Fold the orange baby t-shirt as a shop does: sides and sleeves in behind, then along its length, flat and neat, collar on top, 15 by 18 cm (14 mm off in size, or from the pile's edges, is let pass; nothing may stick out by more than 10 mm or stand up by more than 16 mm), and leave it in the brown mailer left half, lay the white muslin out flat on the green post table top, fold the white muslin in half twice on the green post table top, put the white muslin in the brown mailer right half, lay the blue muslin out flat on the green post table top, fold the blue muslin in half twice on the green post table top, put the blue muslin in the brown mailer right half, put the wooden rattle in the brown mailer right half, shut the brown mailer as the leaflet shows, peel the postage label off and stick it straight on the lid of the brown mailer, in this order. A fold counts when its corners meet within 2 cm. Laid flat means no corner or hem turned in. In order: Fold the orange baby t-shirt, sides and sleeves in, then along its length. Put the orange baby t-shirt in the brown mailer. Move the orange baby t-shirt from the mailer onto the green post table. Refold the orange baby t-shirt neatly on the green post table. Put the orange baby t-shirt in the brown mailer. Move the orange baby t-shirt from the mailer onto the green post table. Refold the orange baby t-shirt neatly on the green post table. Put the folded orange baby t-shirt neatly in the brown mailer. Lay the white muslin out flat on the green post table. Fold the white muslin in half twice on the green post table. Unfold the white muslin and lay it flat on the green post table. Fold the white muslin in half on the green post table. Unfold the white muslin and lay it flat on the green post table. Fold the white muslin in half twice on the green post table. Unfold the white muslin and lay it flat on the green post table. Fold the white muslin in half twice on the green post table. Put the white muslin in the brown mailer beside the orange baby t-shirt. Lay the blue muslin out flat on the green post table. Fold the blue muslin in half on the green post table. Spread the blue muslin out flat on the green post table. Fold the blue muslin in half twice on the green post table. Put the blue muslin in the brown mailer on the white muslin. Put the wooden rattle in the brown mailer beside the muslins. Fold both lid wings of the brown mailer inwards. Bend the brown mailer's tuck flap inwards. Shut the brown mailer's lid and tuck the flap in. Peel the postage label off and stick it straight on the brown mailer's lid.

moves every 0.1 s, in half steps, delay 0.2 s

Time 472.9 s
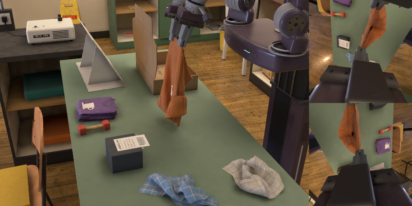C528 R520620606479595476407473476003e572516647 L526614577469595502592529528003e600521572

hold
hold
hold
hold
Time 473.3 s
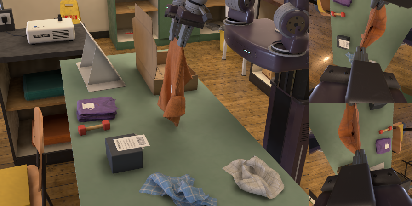C528 R520620606479595476407473476003e572516647 L526614577469595502592529528003e600521572

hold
R511496502498498498500 L513502504500500498500
R522494506493498497500 L526508509497500496500e505494503
R530494509491496494500 L537514513497500493500e503490506
R537492511490494492500 L546516516496500491500e503488506
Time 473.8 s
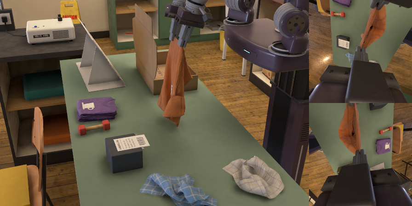C528 R521620607480595474407474476003e574515648 L528615577471596501592528528003e601520573

R547494513492496489500e524496520 L554514516498502488500e505486505
R556496516495496487500e526496521 L563512519499500486500e513486504
R564500516499498486500e528496519 L569508520503500485500e521490502
R570502517503500485500e530496517 L571502519505500483500e522486500
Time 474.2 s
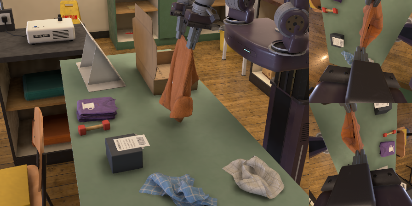C528 R530619609487594468406478474003e578514652 L538619581478597499594522527003e603518574

R568506518505500483500e523496512 L568502518505500483500e518488501
R562508517505500483500e516498507 L562506517505500483500e511490502
R554520514505498485500e502502500 L551518513505500485500
R541534511504498487500 L541532511504500487500
